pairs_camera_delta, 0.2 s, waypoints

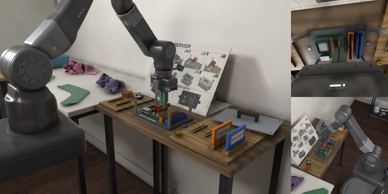R 75 34 1103, 3 95 32, 64 23 -73, 2. Base. Camera 446, -2 -95 -32

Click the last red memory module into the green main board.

position x=+1 y=+6 z=+2 grip=-2 | base forward=+0 left=+0 turn_left=+0.0
